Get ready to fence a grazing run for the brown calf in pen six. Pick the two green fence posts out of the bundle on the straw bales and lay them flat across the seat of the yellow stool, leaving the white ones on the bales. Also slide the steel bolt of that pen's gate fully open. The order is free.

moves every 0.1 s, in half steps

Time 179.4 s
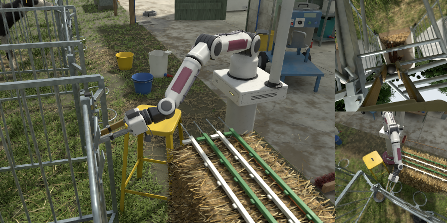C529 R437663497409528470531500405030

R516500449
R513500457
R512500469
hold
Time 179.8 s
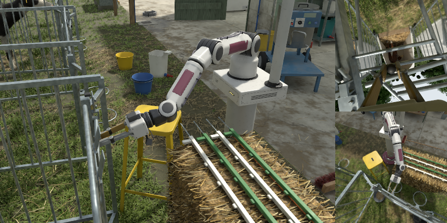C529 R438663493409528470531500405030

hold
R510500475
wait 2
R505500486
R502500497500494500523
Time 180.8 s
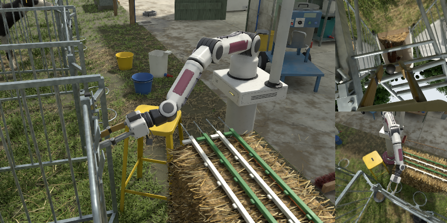C529 R439663492409528469533500405054

hold
R502500501
R518494506
R537490514500498500500
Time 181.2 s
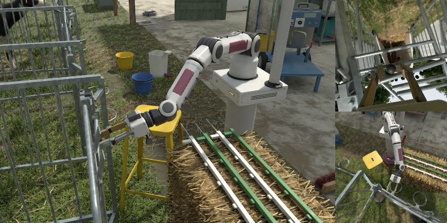C529 R439663493409528469533500406054

R562490518503494492500
R579494518509490485500
R589502516514482475500
R593510514519476469500
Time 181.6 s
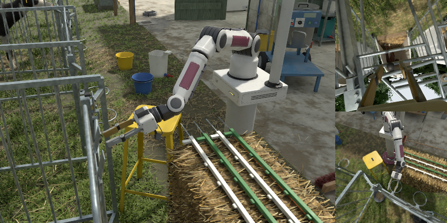C529 R449662495412533465537501407054

R595518511521470466500
R598522510524468466500
R602524508524464466500
R605524508523462467500
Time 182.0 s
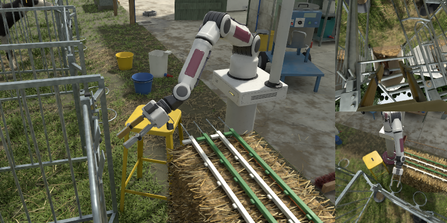C529 R463665497425551458551504414054

R609524506523458470500
R613524504522456472500
R617524499522454474500
R621522498523452477500
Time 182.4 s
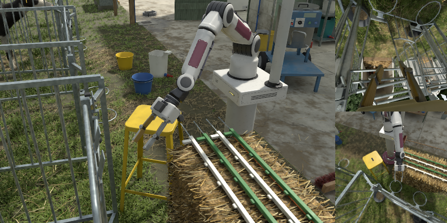C529 R479668497444566450569505428054

R626522494520452480500
R630518492519450482500
R633518489518450486500
R634514487517448488500
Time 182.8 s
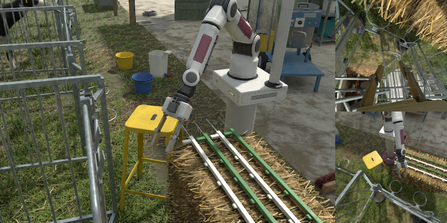C529 R498671496463576446585504448054

R637514483516448489500
R637510480515448491500
R640510477513446493500
R641508475512446494500
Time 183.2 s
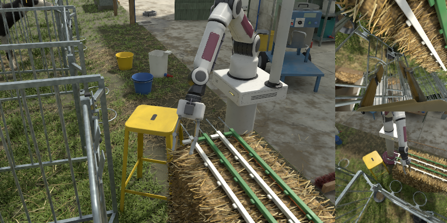C529 R519673493481581445596503472054

R640506472509446495500
R643506469508446496500
R641506468506446495500
R641506468504448495500
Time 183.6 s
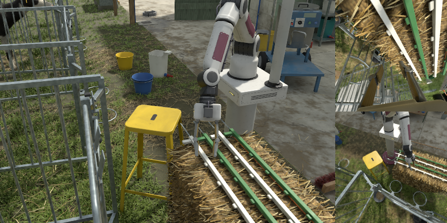C529 R540674489498584446600502500054

R632508471504452495500
R620508472501456496500
R605512472500464497500
R590516476500472497500
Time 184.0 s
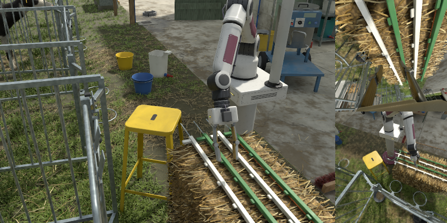C529 R558675484512585448597501523054

R570520478
R553520483501490498500
R531516489
R518510493
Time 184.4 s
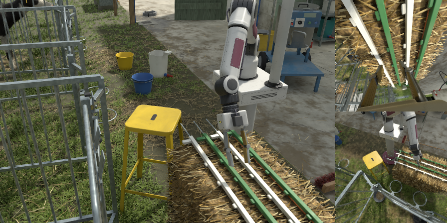C529 R568678482516585450595500531054

hold
hold
hold
R503516490
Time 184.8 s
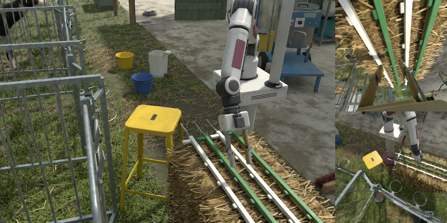C529 R569679481516585450595500531054

R506534479
R510554467
R513562460
R515566461
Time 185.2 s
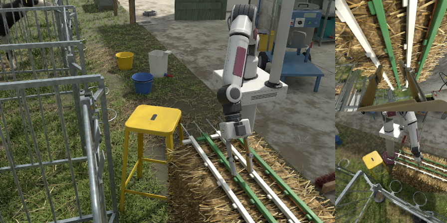C529 R570686477517585450595499531054

R514562463
R511556466
R509548469497500500500
R507540475
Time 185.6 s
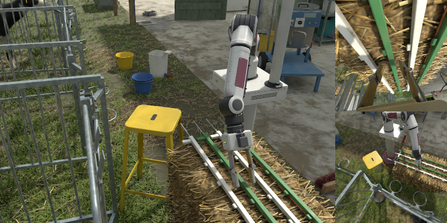C529 R572694472517585450595500531054

R506532482
R504520488
hold
hold
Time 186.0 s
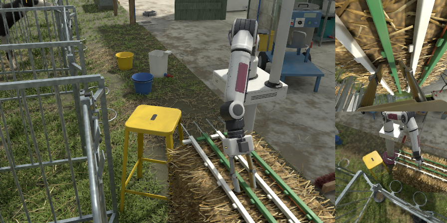C529 R572698470517585449595500531054

R501502498500500500460
R500500500500500500460
R500500500500500500460
R500500500500500500460
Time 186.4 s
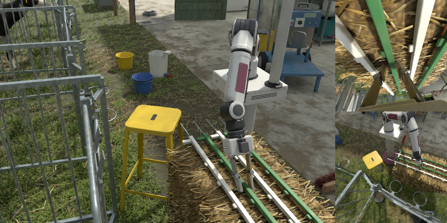C529 R573698470517585449595500531028

R500500500500500500467
hold
R500498500
R500490500
R500478500
R500460500
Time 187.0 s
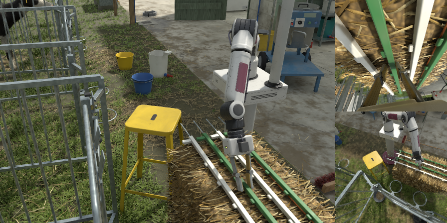C529 R573697470517585450595500531028

R501450498
R500454500
hold
hold
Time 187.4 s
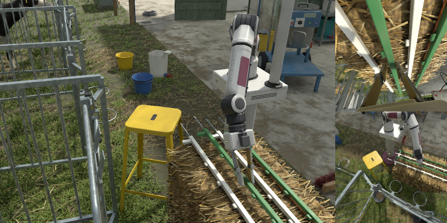C529 R573691470516585450595500531028

hold
hold
R487492513
R474484530500502500500
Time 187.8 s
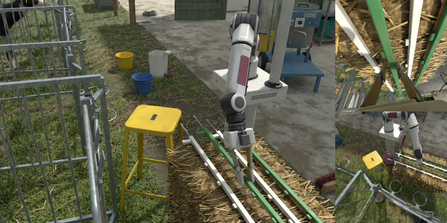C529 R572690471516585450595500531028

R455476551501504498500
R442468569501508498500
R427462588501508498500
R419458601501510498500
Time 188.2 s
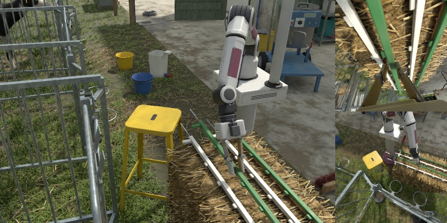C529 R563685481515585449596499528028

R411456611503510500500
R409456617503510500500
R408458621501510498500
R407462623501512498500
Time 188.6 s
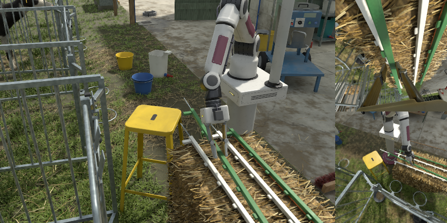C529 R550679498513585449597499523028

R409466624500512500500
R410472625500512500500
R411478628502512501500
R412484629503512500500
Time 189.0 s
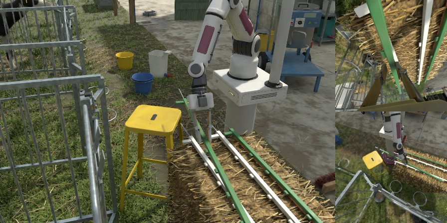C529 R536675516510585448599499517028

R414490631503512500500
R415496632503512500500
R415500632500512500500
R417504633502512501500
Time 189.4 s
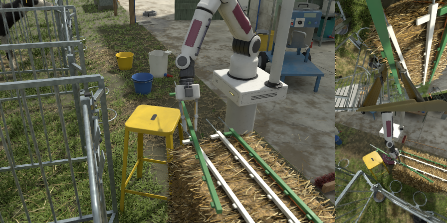C529 R524674536507585448599498511028

R417506633500512500500
R419508634502512501500
R420510636502514501500
R422512637502514501500
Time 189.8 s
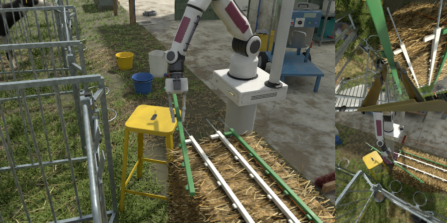C529 R511675556504585448600499505028

R422516637502514501500
R425518636500514500500
R427524636500514500500
R429526637500514500500
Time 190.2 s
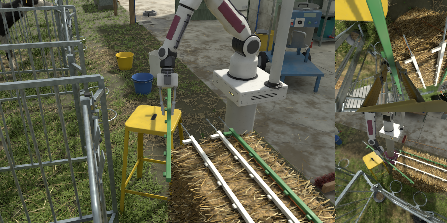C529 R500678576500585447600499498028

R429532637502514501500
R432534637502514501500
R435540637502514501500
R436544635502514501500
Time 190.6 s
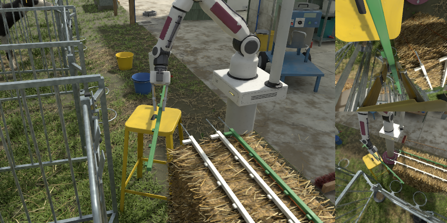C529 R490683596497585447600499492028

R439550635500514500500
R440554633500514500500
R442558630499512502500
R447562624500512503500
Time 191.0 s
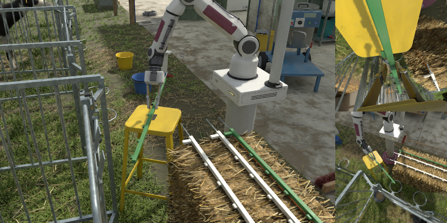C529 R481692616493585447599499485028

R455566607500510503500
R463570587502510501500
R475574562
R486572537
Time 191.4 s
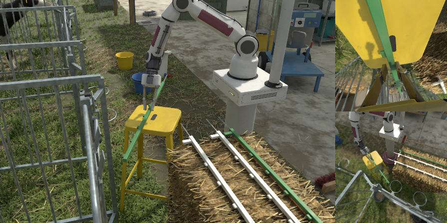C529 R475702629491585448598499481028

R494564518
R497552508
R499534502
R500520500
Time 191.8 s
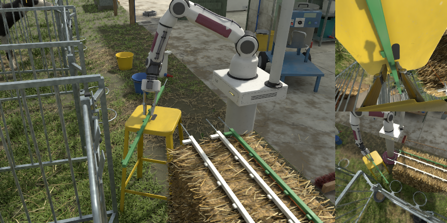C529 R475710630490585448598499481028

hold
R500502500
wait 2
R500500500
R500506500
R500510500499500502500
